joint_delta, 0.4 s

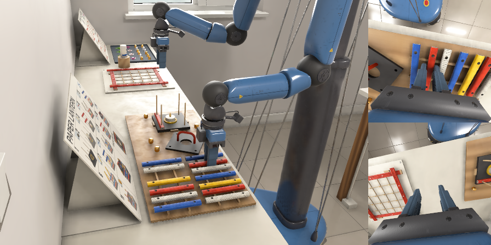R joints 19 7 104 0 -111 -19, 451 -343 169, 1 0 -100, 0 100 0, 45. L joints 3 -4 92 0 -88 -3, 409 234 35, 0 0 -100, 0 100 0, 19. Torso joints 805. Base. Camera 721 1027 611, -24 -85 -47, -97 25 3

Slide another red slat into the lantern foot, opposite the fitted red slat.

L500500499500500504491 B500500500
